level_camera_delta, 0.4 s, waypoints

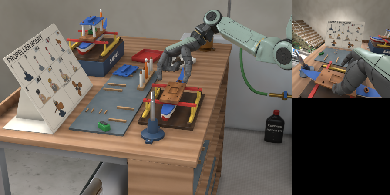R 94 679 1631, -15 83 -53, -96 0 28, 50, tips 19 9 148, 19 104 150, 8 53 89, -14 49 80. Base. Camera 804, 0 42 91, 100 1 0

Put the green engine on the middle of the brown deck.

R388518419511530493493t500504500i500495500m500500501r500499500 B500500500
